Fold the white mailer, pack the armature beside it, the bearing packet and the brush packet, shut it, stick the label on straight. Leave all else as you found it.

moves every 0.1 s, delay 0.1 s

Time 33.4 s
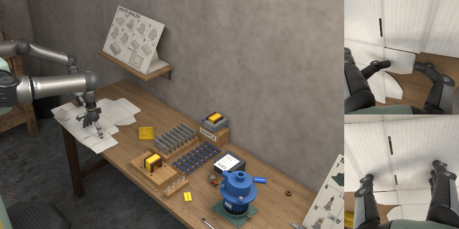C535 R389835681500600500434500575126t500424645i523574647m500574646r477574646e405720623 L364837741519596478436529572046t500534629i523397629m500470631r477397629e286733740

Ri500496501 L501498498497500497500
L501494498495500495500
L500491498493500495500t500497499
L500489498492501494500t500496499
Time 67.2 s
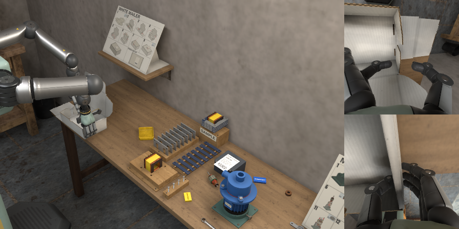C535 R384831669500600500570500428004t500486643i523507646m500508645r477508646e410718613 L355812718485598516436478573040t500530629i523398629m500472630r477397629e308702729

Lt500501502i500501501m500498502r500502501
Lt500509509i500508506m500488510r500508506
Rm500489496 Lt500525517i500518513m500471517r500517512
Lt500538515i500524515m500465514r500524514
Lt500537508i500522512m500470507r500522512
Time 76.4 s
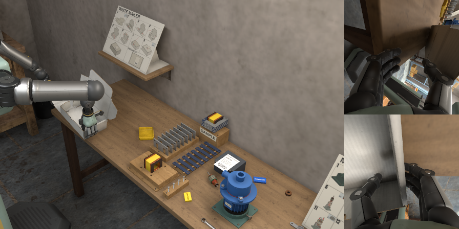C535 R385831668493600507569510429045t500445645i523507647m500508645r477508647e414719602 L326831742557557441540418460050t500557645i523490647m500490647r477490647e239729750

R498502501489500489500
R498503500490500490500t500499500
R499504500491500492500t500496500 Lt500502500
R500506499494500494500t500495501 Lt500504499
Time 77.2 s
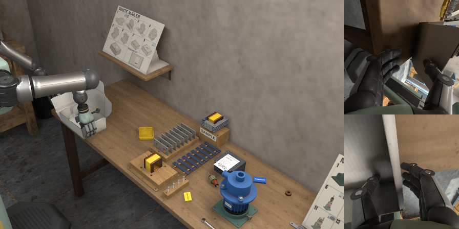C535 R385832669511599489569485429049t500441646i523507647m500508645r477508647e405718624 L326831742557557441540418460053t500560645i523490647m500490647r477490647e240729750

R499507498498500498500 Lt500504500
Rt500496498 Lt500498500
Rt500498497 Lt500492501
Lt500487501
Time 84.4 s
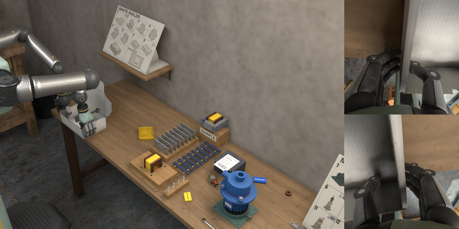C535 R384832669510599491569486429048t500443647i523507646m500508646r477508647e405718623 L344831709503600497571496429005t500514641i523491646m500492646r477491646e291713741

Rt500497493 Lt500480491i500512495r500515494
Rt500498494 Lt500480490m500515493
Rt500500498
Rt500503503 Li500513494r500515493
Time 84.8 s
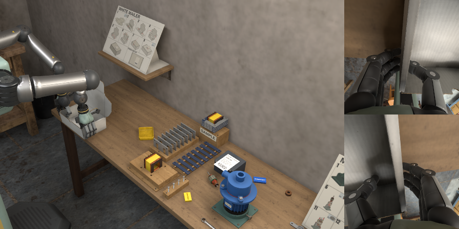C535 R384833669511599489569485429051t500439640i523507646m500508646r477508647e405719624 L344831709502600497571497429004t500513641i523491646m500491647r477491647e291713741

R500497498t500511506
R500491498t500511506
R500482498501500501500t500512506 L500501498502500502500
R499474499503500503500t500503503 L500502498504500504500
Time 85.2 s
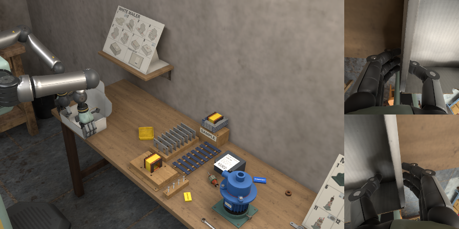C535 R385830668512599488569484429044t500447645i523507646m500508646r477508647e405718625 L344831709502600498571497429004t500513641i523491646m500492647r477492647e291713741

R500467498506500506500t500497500 L501504498506500506500
R501463497510500510500 L501506498507500506500
R501464498511500511500t500495498 L501507499506500506500
R501469499510500510500t500497499 L500508499505500506500
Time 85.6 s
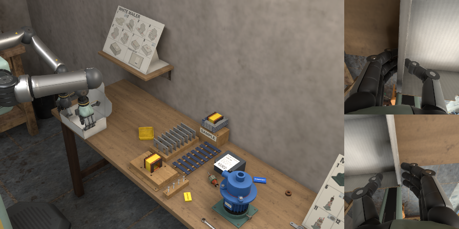C535 R384818668503600498570496428043t500447646i523507646m500508646r477508647e411710612 L344831709495600505570508429003t500512641i523491646m500491647r477492647e299713736

R500480500507500507500 L500509499503500503500t500483492m500517493r500516493
R500492501 L499508500501500501500
L499508500
hold
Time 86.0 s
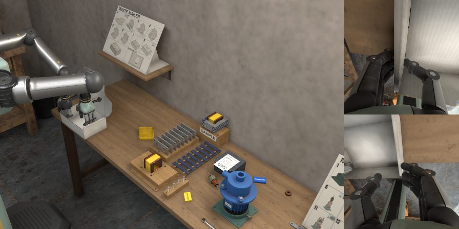C535 R385808668493599508570511429046t500444645i523507646m500508646r477508647e415706600 L344831708489599511570515430002t500511640i523491646m500491647r477491647e304714732

hold
hold
hold
R500501500
hold
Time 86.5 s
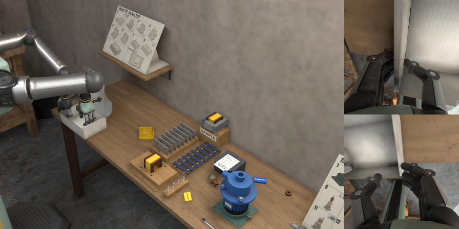C535 R385809668493599508570511429046t500444645i523507646m500508646r477508647e415706600 L344831708489599511570515430002t500511640i523491646m500491647r477491647e304714732

hold
hold
L499505500497500497500
L498502501494500494500
R499499501 L498499501492500492500
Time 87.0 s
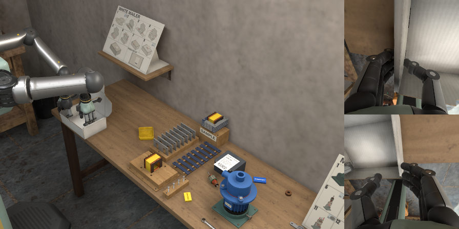C535 R385809668492599508570511429046t500444645i523507646m500508646r477508647e415707600 L344831708490599509570513430002t500511640i523491646m500491647r477491647e303713733

L499497501492499492500
L504498506
L510498511498500498500t500481490m500515492r500514493
L516499515
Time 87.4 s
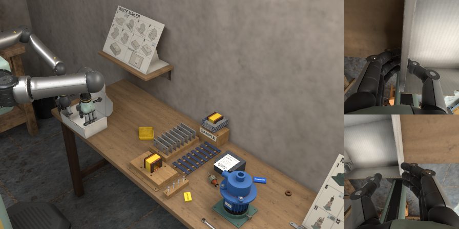C535 R385809668493599508569511429046t500444645i523507646m500508646r477508647e415706600 L345831710499600500571500429003t500513641i523491646m500492647r477492647e294713739

L519499518
L517499516
L513499513
L507499507
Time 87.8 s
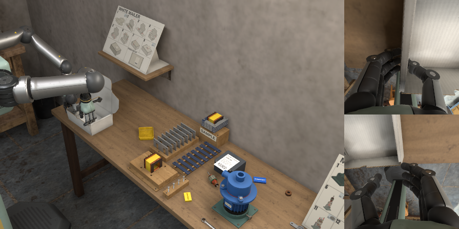C535 R385809668492599508569511429046t500444645i523507646m500508646r477508647e415706600 L353831717500600499571500429003t500513641i523491646m500492647r477493647e297713738

L501499502
hold
hold
Lt500480489i500512495m500514494r500513494
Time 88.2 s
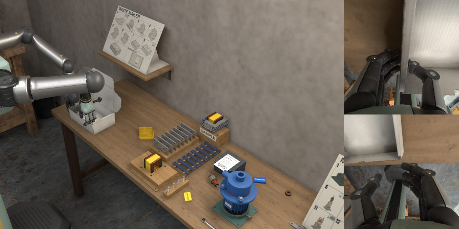C535 R385809668493599508570511429046t500444645i523507646m500508646r477508647e415706600 L355831719500600499571500429003t500513641i523491646m500492647r477493647e297713737

hold
L498499500
hold
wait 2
R500500504500500499500t500522500i500519500m500523501r500519500 L499499500t500489495i500506497m500508497r500507497
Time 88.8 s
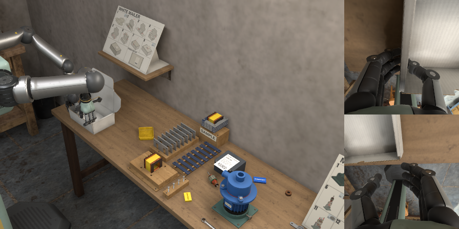C535 R385809668492599508570511429046t500444645i523507646m500508646r477508647e415706600 L354831719500600499571500429003t500513641i523491646m500492647r477492647e297713737

R502500508499500498500t500521500i500526500 Lt500499500i500501500m500501500r500501500
R504500512499500498500m500522501r500517500 Lt500501500i500499500m500499500r500499500
R505500514500500497500m500511500r500514499 L499498500
R504501515500500497500 L499492500t500500499i500499499m500499499r500499499
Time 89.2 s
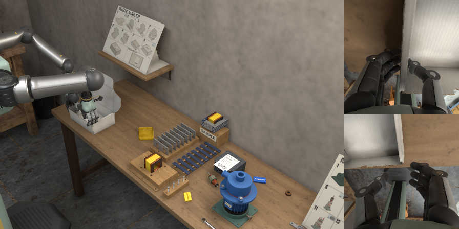C535 R387809672495600507570508429049t500463645i523530647m500530647r477526647e414706604 L354830719500600499571500429007t500515642i523490647m500490648r477491647e297713737

R505501515499500497500r500506500 L499486499t500501500i500499500
R505500515499500496500 L498481499t500505500i500495499m500495499r500495499
R505500515500500496500 L499476499t500513502i500487500m500488500r500487500
R505500514500500497500 L501469498t500518502i500485500m500484500r500483500
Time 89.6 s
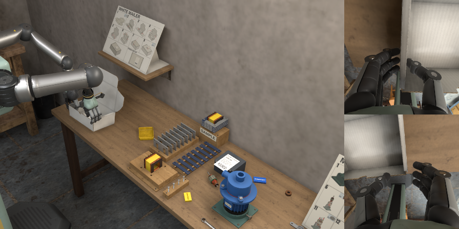C535 R389810679500600506570504429050t500465645i523533646m500533647r477533647e411706611 L354824719500600499571499429012t500518642i523487646m500488647r477488646e296710738

R505500513499499497500 L502466496501500499500t500518502i500485500m500483500r500483500
R504500512500499497500 L509470490503500497500t500515501i500487500m500486499r500486500e505480495
R503500510500500497500 L514478486505500496500t500509501i500492500m500491500
L510489489t500504501
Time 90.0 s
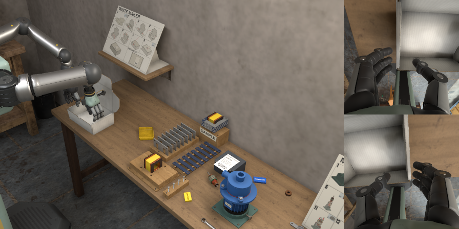C535 R391810685504600505571501429050t500465645i523533646m500533647r477533647e409706617 L357811717504600503571499429048t500536644i523470646m500470646r477470646e295701739

R500499501 L504496496501500499500t500500501
Lt500498500
hold
Lt500497500
